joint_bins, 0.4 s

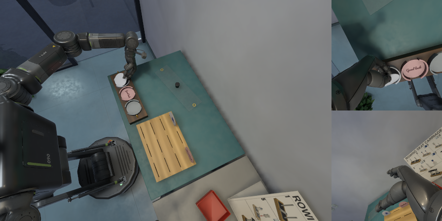R joints 22 59 28 111 -87 61 -109, 462 -369 427, 41 90 -14, 91 -41 0, 96, tips 15 -12 123, 21 106 124, 4 106 125, -13 107 122, -28 104 102. L joints 79 51 -83 63 100 -102 39, 437 351 70, -79 -39 -46, -42 -20 89, 0, tips 15 -40 124, 24 -54 125, 6 -52 125, -10 -43 56, -22 -42 51. Torso joints 272. Base. Camera 472 -249 840, 13 36 -92, 93 -37 -1

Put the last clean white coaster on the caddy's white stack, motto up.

128 128 128 128 128 128 128 255 128 128 128 128 128 128 128 128 128 128 128 128 128 128 128 127 123 126 118 131 125 123 10 128 134 129 129 124 129 128 124 129 128 128 128 128 128 128 128 128 128 128
